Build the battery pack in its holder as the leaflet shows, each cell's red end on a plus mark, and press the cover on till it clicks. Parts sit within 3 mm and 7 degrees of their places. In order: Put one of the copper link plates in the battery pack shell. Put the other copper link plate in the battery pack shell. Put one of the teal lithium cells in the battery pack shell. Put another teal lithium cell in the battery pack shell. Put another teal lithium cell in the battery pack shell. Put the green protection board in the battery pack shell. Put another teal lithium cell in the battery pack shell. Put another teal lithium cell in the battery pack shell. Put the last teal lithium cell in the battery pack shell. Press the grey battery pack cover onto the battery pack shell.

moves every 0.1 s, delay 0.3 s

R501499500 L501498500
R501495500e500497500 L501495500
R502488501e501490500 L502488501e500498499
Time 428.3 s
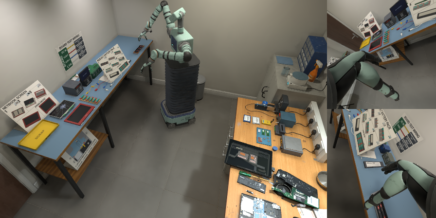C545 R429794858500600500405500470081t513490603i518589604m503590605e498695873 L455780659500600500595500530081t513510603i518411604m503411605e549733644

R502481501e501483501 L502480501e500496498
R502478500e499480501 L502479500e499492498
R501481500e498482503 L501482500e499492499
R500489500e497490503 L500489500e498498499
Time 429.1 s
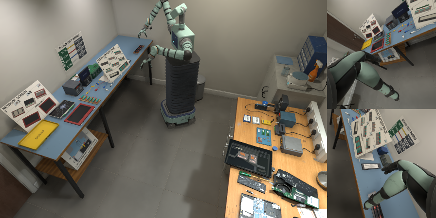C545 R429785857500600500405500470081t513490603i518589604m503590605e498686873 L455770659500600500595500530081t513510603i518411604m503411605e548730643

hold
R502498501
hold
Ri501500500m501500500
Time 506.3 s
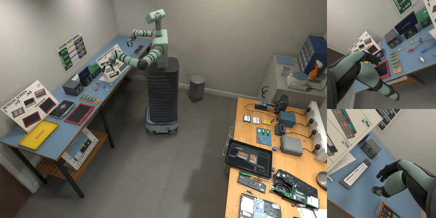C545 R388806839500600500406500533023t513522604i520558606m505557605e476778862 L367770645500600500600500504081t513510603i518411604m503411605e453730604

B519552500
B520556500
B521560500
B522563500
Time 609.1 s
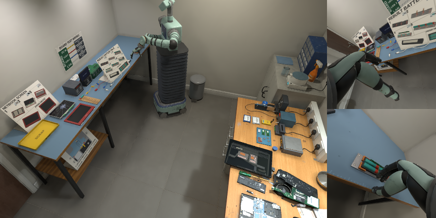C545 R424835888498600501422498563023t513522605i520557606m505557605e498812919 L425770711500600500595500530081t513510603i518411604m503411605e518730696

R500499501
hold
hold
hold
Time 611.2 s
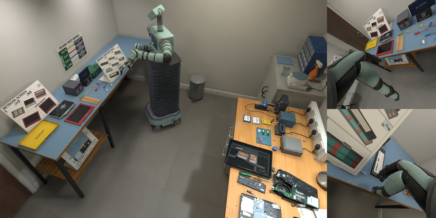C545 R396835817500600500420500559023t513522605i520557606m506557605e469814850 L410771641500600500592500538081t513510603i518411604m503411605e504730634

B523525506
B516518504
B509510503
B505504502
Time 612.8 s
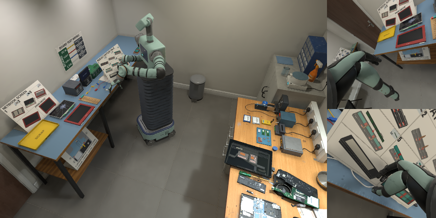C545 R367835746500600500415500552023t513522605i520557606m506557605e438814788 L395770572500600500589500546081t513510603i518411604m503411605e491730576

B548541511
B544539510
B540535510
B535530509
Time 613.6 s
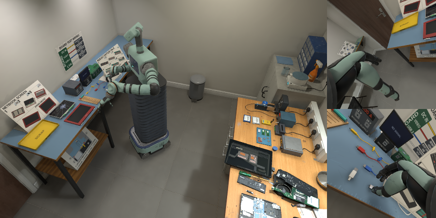C545 R346835690500600500412500547023t513522605i520557606m506557605e414814737 L386771519500600500586500552081t513510603i518411604m503411605e481729528

hold
hold
hold
hold
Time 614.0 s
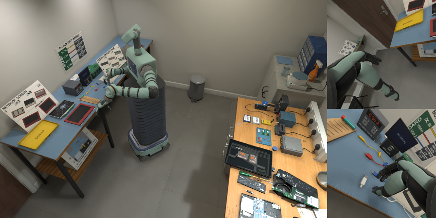C545 R343835682500600500411500546023t513522605i520557606m506557605e410814728 L385771511500600501585500552081t513510603i518411604m503411605e479729520

hold
R485499491500499500500
R470500485500498500500
R462500482500498500500e463505480
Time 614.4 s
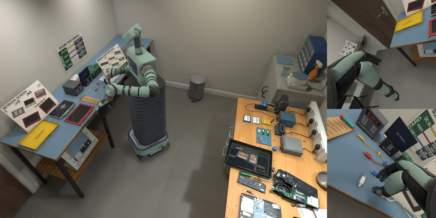C545 R344835684500600500411500546023t513522605i520557606m506557605e410814728 L385770513500600500585500552081t513510603i518411604m503411605e479730520

R459500480500498500500e458501481
R457500479500497500500
R457500478499497501500
R457499479499497501500
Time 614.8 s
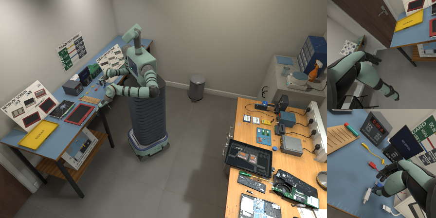C545 R330835676500600500410500544023t513522605i520557606m506557605e399816721 L385770512500600500585500552081t513510603i518411604m503411605e479730520

R457499479500497501500e459488485
R457500479500497501500e459485486
R458500479499497501500e461484484 L501498502
R458501479499497501500e464482483
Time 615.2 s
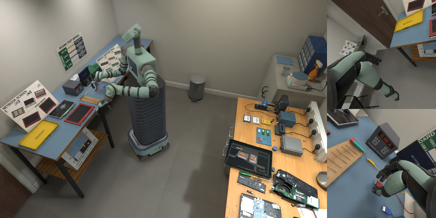C545 R311836666501600501408500540023t513522605i520557606m506557605e382814712 L385770513500600500585500552081t513510603i518411604m503411605e479730520

R458503479499497501500e465479481
R458503479499497501500e467477479
R461505481499497501500e470478478
R473511487499497501500
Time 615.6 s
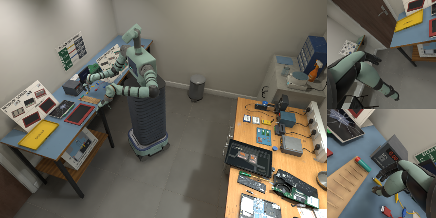C545 R294837658501600501407500536023t513522605i520557606m506557605e365807705 L385770513500600500585500552081t513510603i518411604m503411605e479730520

R487516495
R496511500
R500503501500499501500
hold
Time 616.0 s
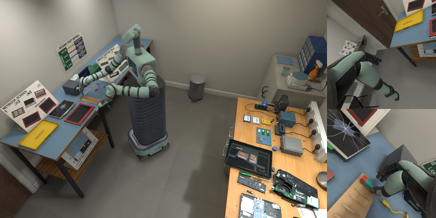C545 R278842649501600501405501532023t513522605i520557606m506557605e353798696 L385770512500600500585500552081t513510603i518411604m503411605e479730520

hold
R501507502499502500500
R501514503499503500500
R500514503
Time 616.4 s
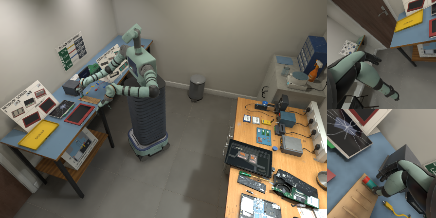C545 R277844649500600501405500532023t513522605i520557606m506557605e352798695 L385770513500600500585500552081t513510603i518411604m503411605e479729520

R500510502500501500500t500504500i500496500m500497500
R501504501t500506500i500494500m500495500
Rt500506500i500494500
Rt500501500i500494500m500495500
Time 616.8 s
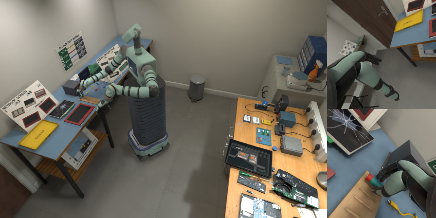C545 R277850649500600500406500534022t513522605i520557606m506557605e353798694 L385770513500600500585500552081t513510603i518411604m503411605e479730520

Rt500504499i499497499m500499499
Rt501508497i499496498m499498498
R501498501t501512496i499496498m499497498
R501493501t501511497
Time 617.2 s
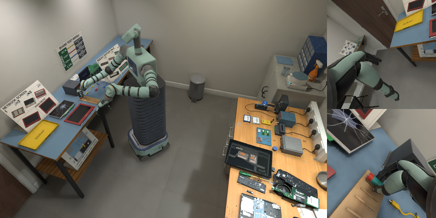C545 R277850649500600500406500535016t512524605i521552606m506552606e353799694 L385770513500600500585500552081t513510603i518411604m503411605e479729520

R501487501500499500500t501509498
R501478502500494500500
R504471504500488500500
R517469514500480500500e505501539
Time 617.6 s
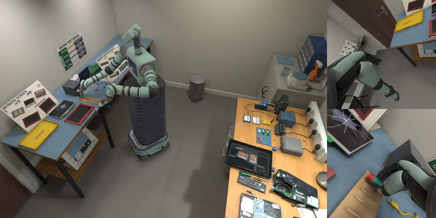C545 R277849649500600500406500534014t512526604i520552606m505553605e353799694 L385770513500600500585500552081t513510603i518411604m503411605e479730520

R531469524499474500500e512500558
R540470530499471500500e517496566
R544472533500470499500
R546475533501470499500
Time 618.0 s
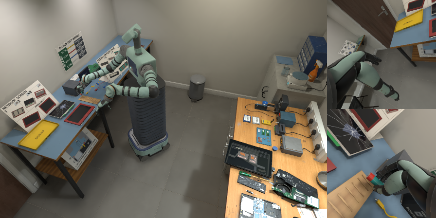C545 R282837653500600500401500512014t512526605i520552606m505553605e354799704 L385770512500600500585500552081t513510603i518411604m503411605e479729520

R546476533500470499500
R546477533500470498500
R547478533500471498500
R547477534500471499500
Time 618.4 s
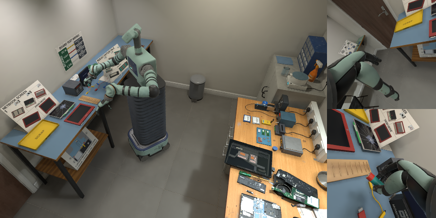C545 R301825667499600500405499467014t512526605i520552606m505553605e363795733 L385770513500600500585500552081t513510603i518411604m503411605e479730520

R547477534500471499500e536455543
R547477533500471499500e540460534
R545478532500471499500e542465527
R539480528500475499500e538474518
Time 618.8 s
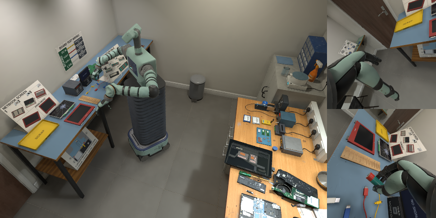C545 R321816682499600500429499430014t512526605i520552606m505553605e376777758 L385770513500600500585500552081t513510603i518411604m503411605e479730520

R532483523500480499500e532484511
R519490514500488499500e518492505
Re504495502
hold
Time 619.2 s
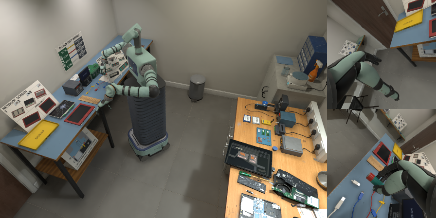C545 R339807694499600500461499408014t512526605i520552606m505553605e394763770 L385770513500600500585500552081t513510603i518411604m503411605e479730520

hold
hold
hold
hold
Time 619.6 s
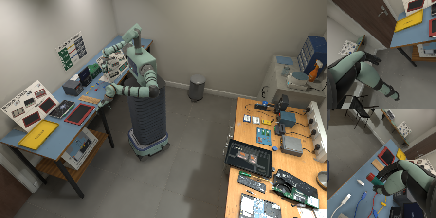C545 R343806697500600499468499405014t512526605i520552606m505553605e399761772 L385770513500600500585500552081t513510603i518411604m503411605e479730520

R502499500
hold
hold
hold
B499499500
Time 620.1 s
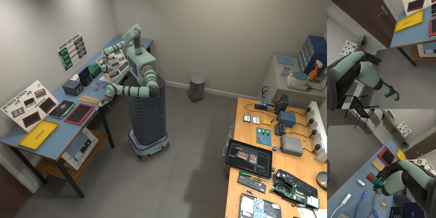C545 R343806697500600499468499405014t512526605i520552606m505553605e398761772 L385770513500600500585500552081t513510603i518411604m503411605e479730520

B495495498
B490489496
B484483494
B479477492
B474472489
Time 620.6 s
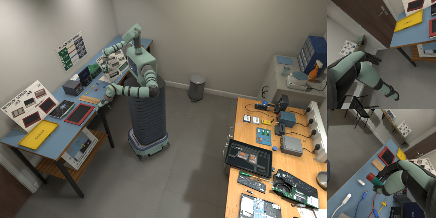C545 R343806697500600500467500405014t512526605i520552606m505553605e399761773 L385771513500600500585500552081t513510603i518411604m503411605e479730521

R500499504 B469467487
Ri499494498 B465463486
B462459485
B458456484
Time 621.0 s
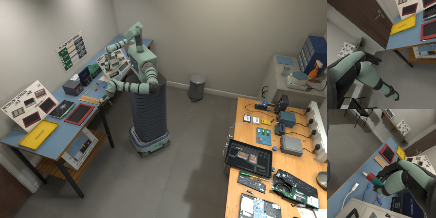C545 R347806713500600500465500406014t512526605i520552606m505553605e405761787 L384770528500600500587500550081t513510603i518411604m503411605e479729533

B455453483
B454451482
B453450481
B452449481
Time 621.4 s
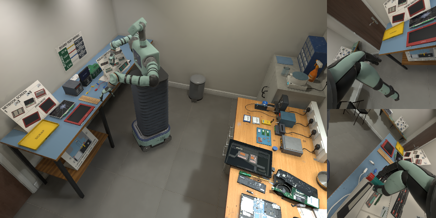C545 R355806741500600500461500408014t512526605i520552605m505553605e416761812 L384770555500600500589500546081t513510603i518411604m503411605e479730555

B451449481
B452450481
B454451482
B456453483
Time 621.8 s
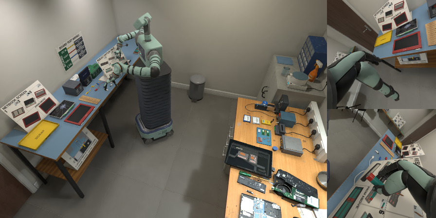C545 R367806776500600499456499410014t512526605i520552605m505553605e432761843 L385770588500600500591500541081t513510603i518411604m503411605e480730583

B458456484
B461459485
B465463486
B470468488
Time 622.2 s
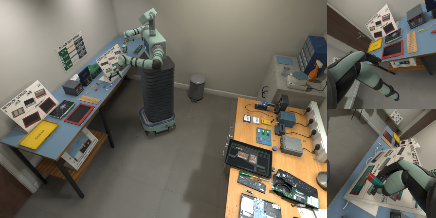C545 R381806809500600499451499413014t512526605i520552605m505553605e450761872 L389770621500600500593500536081t513510603i518411604m503411605e482730610

B474472490
B479477492
B484483493
B489489495
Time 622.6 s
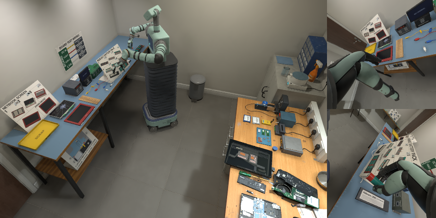C545 R393806834500600499447499415014t512526605i520552605m505553605e464761894 L393769646500600500595500532081t513510603i518411604m503411605e486730631

B495495498
hold
hold
hold
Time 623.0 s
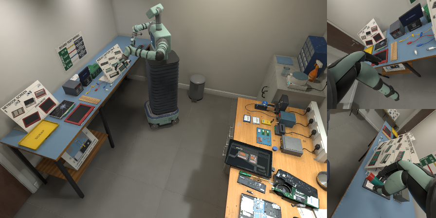C545 R399806845500600499445499416014t512526605i520552605m505553605e471761904 L395770657500600500595500530081t513510603i518411604m503411605e487730640

hold
hold
R505505518501490500500
R508512534502480499500
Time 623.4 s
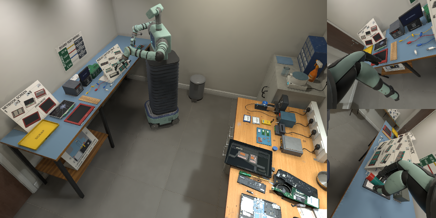C545 R399806845500600500445500416014t512526605i520552605m505553605e472761904 L394770657500600500596500530081t513510603i518411604m503411605e487730641

R509516545503473499500
R509518551504469499500
R510519554504467499500
R511520555505466499500
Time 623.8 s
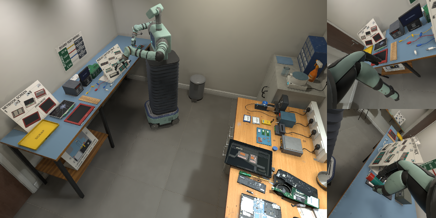C545 R400809853500600501458501409014t512526605i520552605m505553605e473761904 L395770657500600500596500530081t513510603i518411604m503411605e487730641

R512520556505466500500
R512519556505466501500
R512519555505466501500
R512520555506466501500e488510498
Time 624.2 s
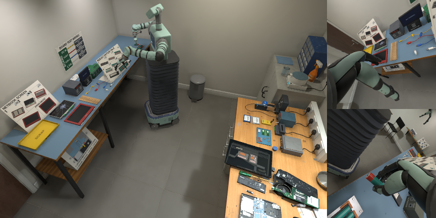C545 R404818876499600506506506400014t512526605i520552605m505553605e471760905 L394770657500600500596500530081t513510603i518411604m503411605e487730641

R512520555506466502500
R511521554505467503500
R511521551504467503500
R511522547504468503500
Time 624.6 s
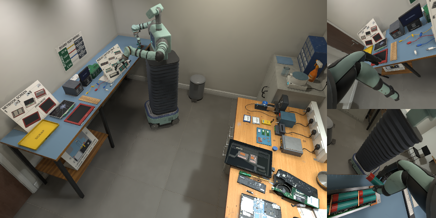C545 R409827901493599509554512416014t512526605i520552605m505553605e466762904 L394770657500600500596500530081t513510603i518411604m503411605e487730641

R508522532504473503500
R505521516503480502500
R502512506503489501500
R501503501
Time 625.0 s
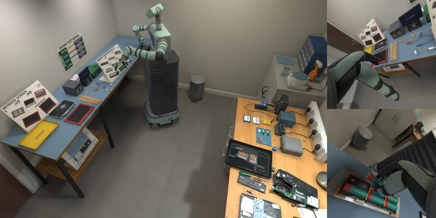C545 R413837923483598507586518452014t512526605i520552605m505553605e463771901 L394770657500600500596500530081t513510603i518411604m503411605e487730641

hold
hold
R500501501
R500504502
